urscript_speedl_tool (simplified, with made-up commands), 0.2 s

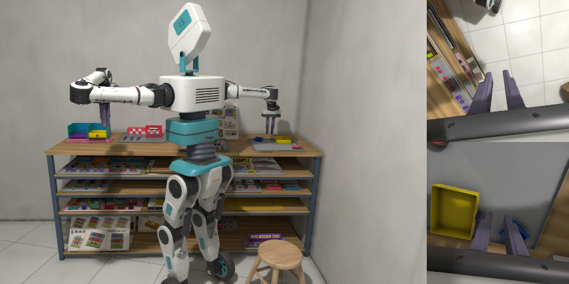R 421 480 2121, -1 100 0, -99 -1 -14, 24. L -555 325 1535, 0 100 0, -24 0 -97, 22. Base. Camera 565, 1 26 97, 100 -2 0

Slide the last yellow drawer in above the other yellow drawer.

right: speedl(in_tool([0.007, -0.187, 0.050, 0.01, 0.03, 0.23]), a=5)
right: rq_move(207)
left: speedl(in_tool([0.000, 0.000, 0.000, 0.00, 0.00, 0.00]), a=5)
left: rq_move(211)
set_base([0.000, 0.000, 0.00])
